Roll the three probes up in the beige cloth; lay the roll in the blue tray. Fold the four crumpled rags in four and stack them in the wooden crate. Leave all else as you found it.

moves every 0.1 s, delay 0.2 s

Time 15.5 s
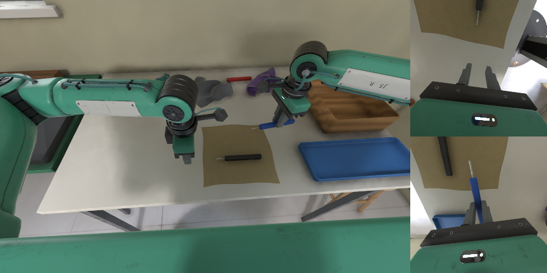C553 R557613342500600500482500598015e641555301 L482614313500600500504500400034e389567319 E497553

R466508476500506500500 L482499496
R467508477500506500500
R470509479499506501500
R474510482499505501500
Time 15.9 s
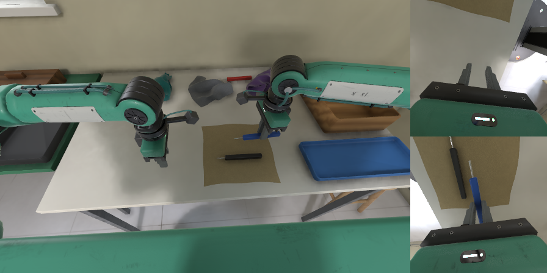C553 R545615333500600500490500599015e633556310 L472613312500600500504500400034e380566314 E497553

R479512485e481505515
R485510490
R493504495
hold
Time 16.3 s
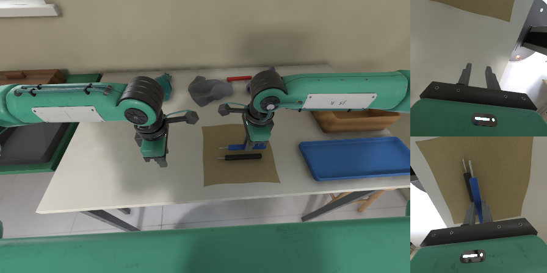C553 R535621327500600499495501600015e626558317 L472613312500600500504500400034e380566314 E497553

hold
hold
R501503503501499500500
R502507506
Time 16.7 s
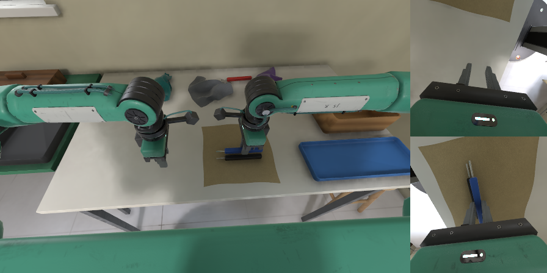C553 R534621326500600500495500600015e625558317 L472613312500600500504500400034e380566314 E497553

R501510504500499499500
R500509501
R500505500
R500501499500500500510
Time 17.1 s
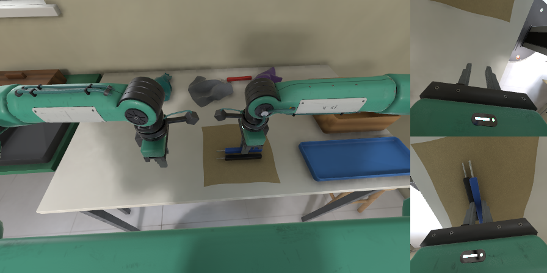C553 R534625328501600500494500600015e625560317 L472613312500600500504500400034e380566314 E497553

R500499499500500500504
hold
hold
R500499499500500500511
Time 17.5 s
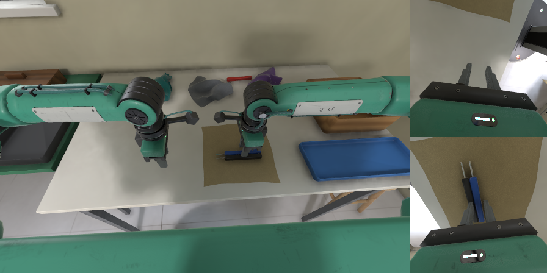C553 R534626328501600500494500600019e625561317 L472613312500600500504500400034e380566314 E497553

hold
hold
hold
hold
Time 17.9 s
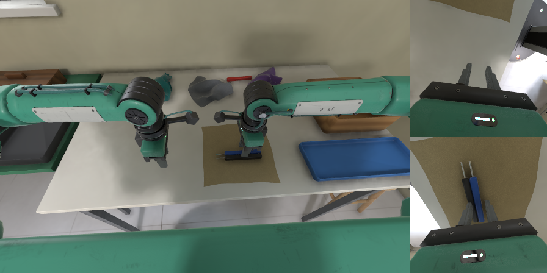C553 R534626328501600500494500600030e625561317 L472613312500600500504500400034e380566314 E497553

hold
R500482507500500500506
R501466516501500500507
R502464528502500501500
R503474537503499500500e499487501
R504483546503499500500e496490503
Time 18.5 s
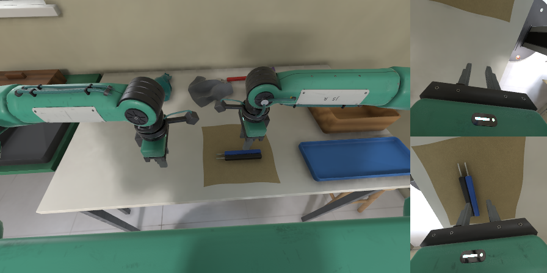C553 R535615335500600501494499600037e626556317 L473613312500600500504500400034e380566314 E497553

R504487551503499500500e491493506
R504489553504499500500e490495507
R504489554504499500500
R505490553504499500500
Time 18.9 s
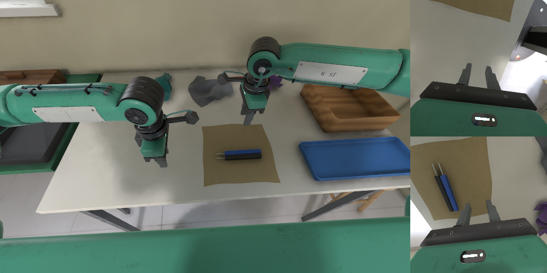C553 R536609356500600505492495600037e623552319 L472613312500600500504500400034e380566314 E497553

R505491552504499501500
R505493551505499501500
R506496550506499500500
R506498549506499500500
